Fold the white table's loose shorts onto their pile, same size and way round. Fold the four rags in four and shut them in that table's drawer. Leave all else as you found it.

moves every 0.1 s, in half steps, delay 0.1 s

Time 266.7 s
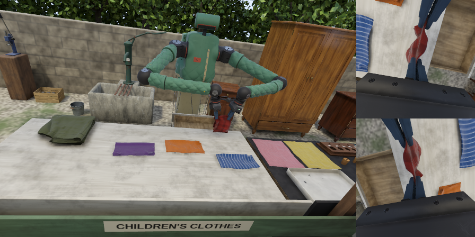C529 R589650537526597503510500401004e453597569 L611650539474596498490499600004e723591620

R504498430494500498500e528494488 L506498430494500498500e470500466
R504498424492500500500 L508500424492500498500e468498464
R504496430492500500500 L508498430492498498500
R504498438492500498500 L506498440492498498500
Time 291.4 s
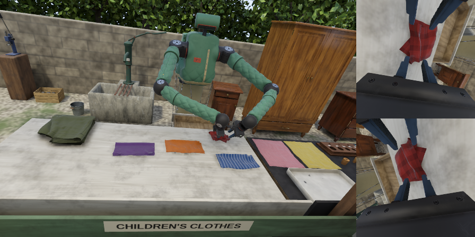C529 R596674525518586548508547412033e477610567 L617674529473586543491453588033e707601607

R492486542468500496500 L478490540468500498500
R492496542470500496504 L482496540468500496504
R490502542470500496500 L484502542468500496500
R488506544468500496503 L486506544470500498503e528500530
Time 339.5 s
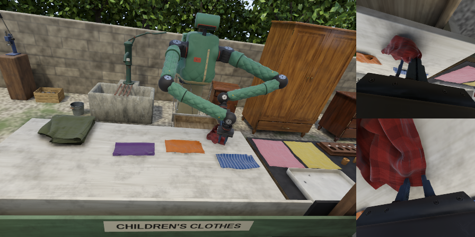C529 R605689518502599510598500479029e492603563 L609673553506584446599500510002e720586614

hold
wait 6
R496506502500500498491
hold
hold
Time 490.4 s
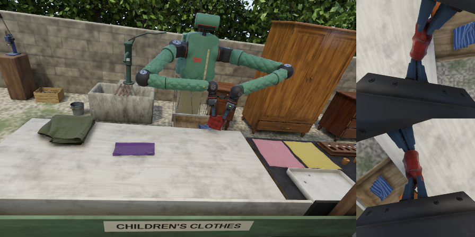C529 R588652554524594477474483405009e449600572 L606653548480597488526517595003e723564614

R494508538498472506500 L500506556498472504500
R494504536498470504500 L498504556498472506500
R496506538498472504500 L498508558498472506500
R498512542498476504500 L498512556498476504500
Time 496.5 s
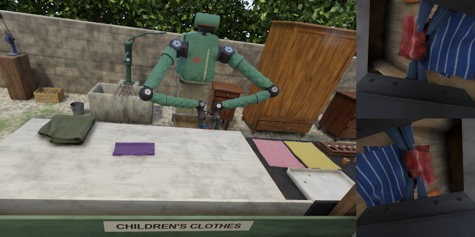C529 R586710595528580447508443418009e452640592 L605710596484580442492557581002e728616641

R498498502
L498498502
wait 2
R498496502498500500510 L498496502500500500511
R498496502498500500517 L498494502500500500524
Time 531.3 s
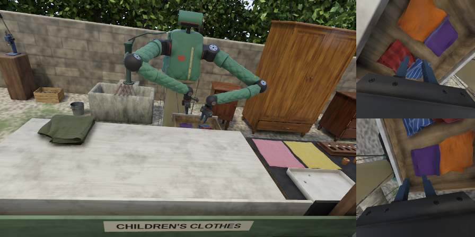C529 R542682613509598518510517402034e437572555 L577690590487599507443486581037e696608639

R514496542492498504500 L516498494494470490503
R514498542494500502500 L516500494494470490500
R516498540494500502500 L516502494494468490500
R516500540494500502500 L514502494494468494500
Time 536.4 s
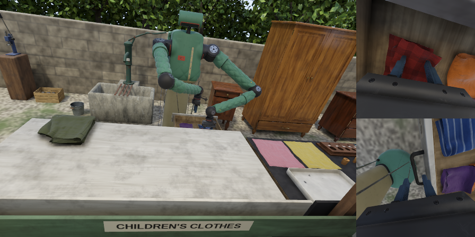C529 R565696648501600497511497401034e490597560 L592717580503597476401500489049e694625652

L500502482494502500500e496498490
L500500484494500500500
L502500484
L500500488496500502500
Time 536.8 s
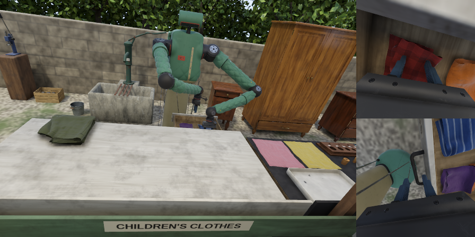C529 R565696648501600497511497401034e490597560 L592717576503596473401501489049e693624650

L498502490
L498502496498500500500
hold
hold
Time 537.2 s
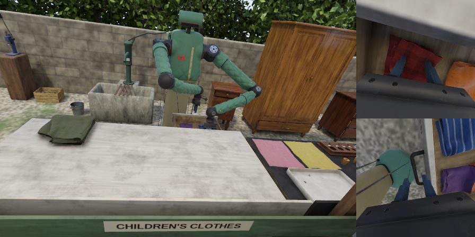C529 R565696648501600497511497401034e490597560 L593717574504596471401500489049e693624650

L498488502
L498474504
L498462508
L496454514502500502500
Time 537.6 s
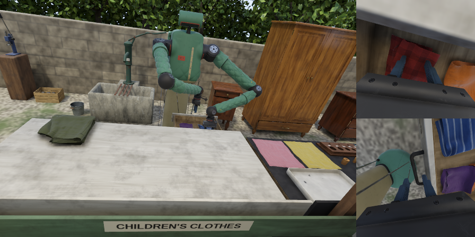C529 R566696648501600497511497401034e490597560 L593713575503596471401500489049e695623651

L498456520508500502500
L502460524512500500500
L506466530514500500500e512474498
L510470536516500502500
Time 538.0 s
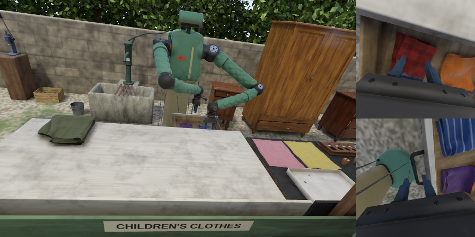C529 R565696648501600497511497401034e490597560 L593704580502598479401500489049e697618652

L510478534514500502500
L508484528510500500500
L502490518
hold
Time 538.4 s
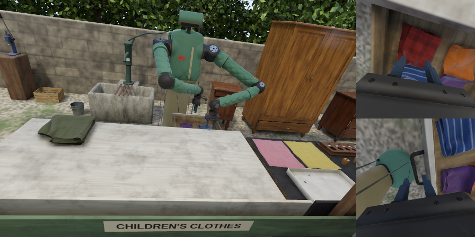C529 R566696648501600497511497401034e490597560 L595701586501599486401500489049e700615653

L498498502
hold
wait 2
L496502506502500500500
L492508512504500500500
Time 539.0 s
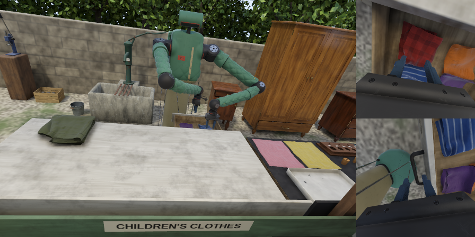C529 R565696648501600497511497401034e490597560 L595701586501599486401500489049e700615653

L488512518508500502500
L488516518510500502500
L490518514508500500500
L494520510506500500500
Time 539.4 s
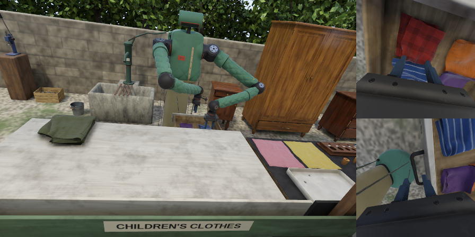C529 R565696648501600497511497401034e490597560 L593705589500600492401500489049e698617653

L496520508504500500500
L498522506
L498524504
L498524502
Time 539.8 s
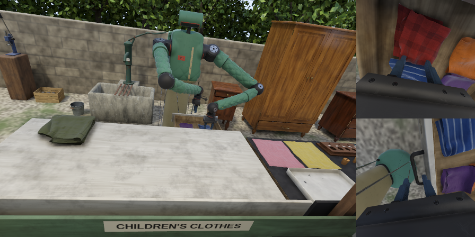C529 R565696648501600497511497401034e490597560 L593711590500600495401500489049e697620653

L498524502e494506492
L498524502
L498522500
L498516502
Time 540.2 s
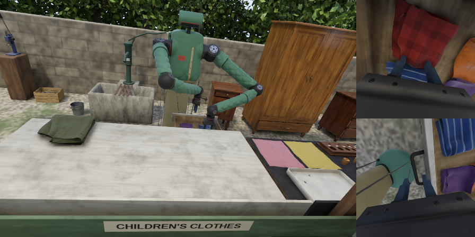C529 R565696648501600497511497401034e490597560 L593716590501600495401500489049e696621652

L498508502
hold
hold
L498484502
L498466502
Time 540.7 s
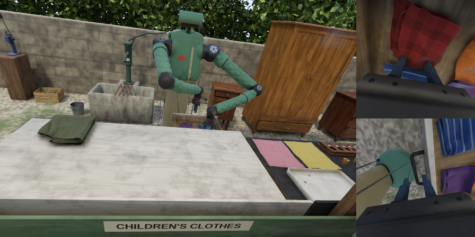C529 R565696648501600497511497401034e490597560 L593718590501600494401500489049e695622652

L498448502
L500438502500502500503
L500432502502506502500
L502434500502508502505
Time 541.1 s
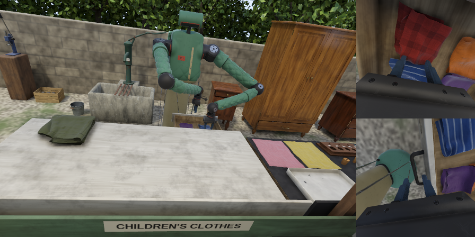C529 R565696648501600497511497401034e490597560 L593706590500600495400500490052e698617653

L506434500502508502500e518462500
L508438502502508504500
L508446502500508504500
L504464502500506502500
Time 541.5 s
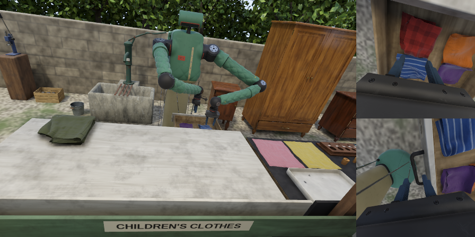C529 R565696648501600497511497401034e490597560 L595693590497600496400497497054e702609654

L502478500
hold
L498498502
hold
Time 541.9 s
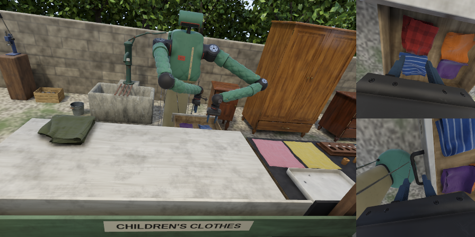C529 R565696648501600497511497401034e490597560 L595689590496600496400496498054e703608654

L498496502500500500504
R500506502 L502482504500502500500
R500514502 L508466506500506500508
R498520502 L514452508500508498500
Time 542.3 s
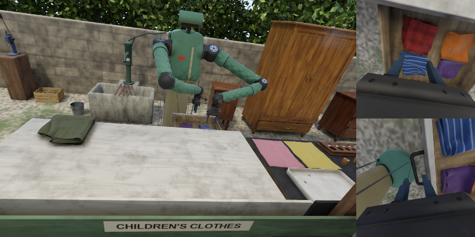C529 R566697648501600497511497401034e490599560 L596687590496600496400496500063e704606655

R498522502e504508504 L518444508500510498505
R498524502 L522442508500510500500
R500524502 L524446510500512500505
R500524502 L528452512500512500500
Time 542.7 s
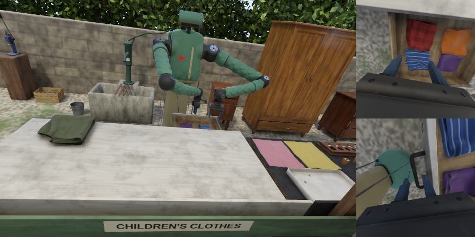C529 R566702648501600497511497401034e491600561 L600677591497600496400497506068e707600658

R498522502500500500500 L532454512500512500505
R498522502 L536458512502514498500
R498522502 L540458514502514498505
R498522502 L542460514502514500500
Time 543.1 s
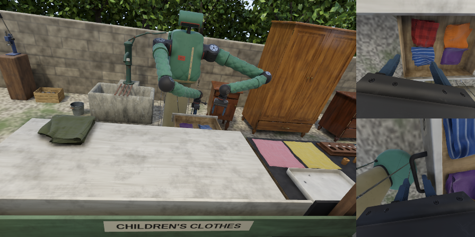C529 R566708648500600497511497401034e491605562 L608667594497600497402497517083e712590668

R498520502 L544464514502514500504
R498520502 L550468516502514500500
R498518500 L550470516502514500503
R498514500 L544476514502512500500
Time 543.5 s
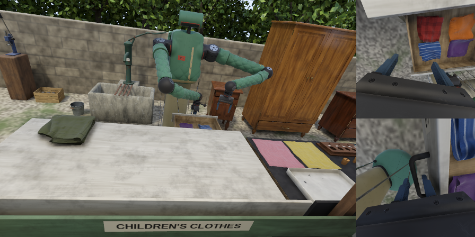C529 R566713648500600497511497401034e490608563 L619659597496600499404497528090e716582679

R498510502 L532484510500508500500
L516490506
hold
hold
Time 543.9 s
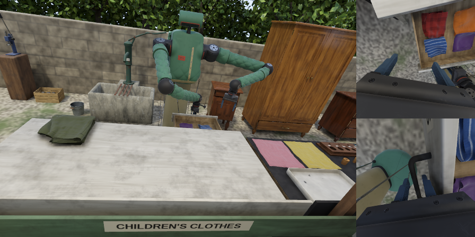C529 R566715648500600497511497401034e490609564 L625657599496600499405496532090e717578684

hold
R498498502
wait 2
L496496500
hold
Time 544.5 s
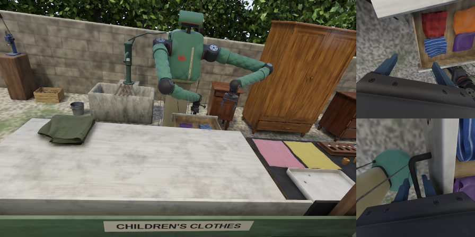C529 R566715648500600497511497401034e490609564 L625657599496600499405496532090e717579683

hold
hold
R498498502500500500467
hold
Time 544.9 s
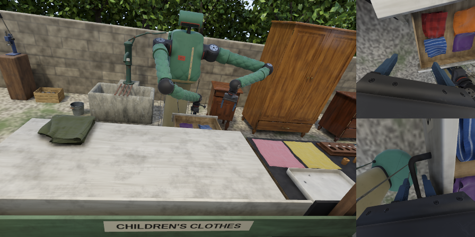C529 R566715648500600497511497401027e490609564 L625657599496600499405496532090e717579683

hold
hold
hold
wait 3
R500498490498500500500e504488496
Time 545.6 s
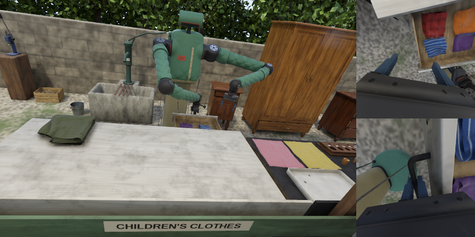C529 R566715648500600497511497401012e490609564 L625657599496600499405496532090e717579683

R500498474494500500500e502480492
R502498454492500500500e496476490
R504498440488500498500e494472488 Le498496494
R504498434486500498500
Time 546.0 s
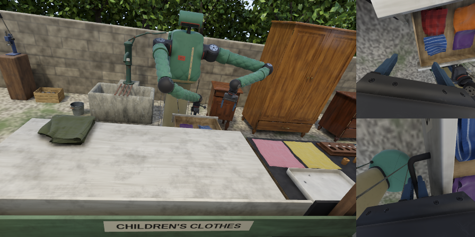C529 R566715641501600493510493401012e489605562 L625657599496600499405496532090e717578683

R504498436486500498500 L498498500
R504498438486500498500
R504498436486500498500
R504498436484500498500e502472492
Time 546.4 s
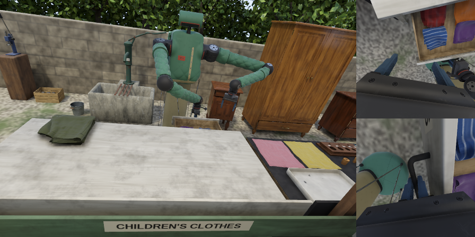C529 R567715631502599487510487401012e488602561 L625657598496600499405496532090e717578683

R504498438484500498500
R504498436484500498500
R504498434482500498500
R504500436482500498500
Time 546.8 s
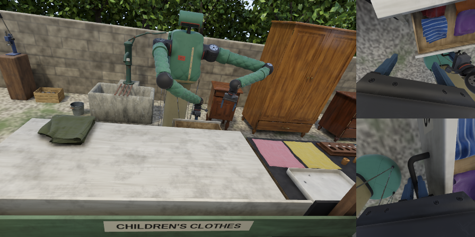C529 R569715619503598478510478403012e487597559 L625657599496600499405496532090e717578683

R504500438482500498500
R504500438482500498500e490500498
R504498436482500498500e476518502
R504498436482500500500e480514500
